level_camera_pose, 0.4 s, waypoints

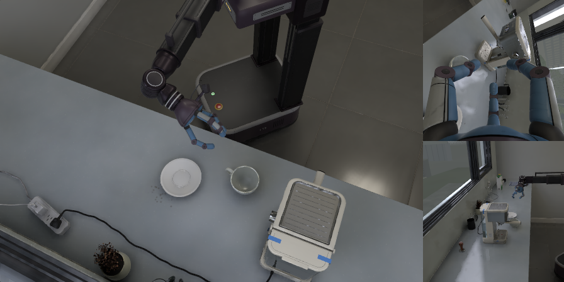R -49 983 504, 76 38 -53, -35 -46 -82, 55, tips 0 -35 147, 31 17 147, -31 18 147. Camera 1262, -6 89 44, 100 7 0
R488746376576538447465454418055t500500500i500500500m500500500

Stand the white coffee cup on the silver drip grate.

R488770376576538447466454418055i500500499m500499499
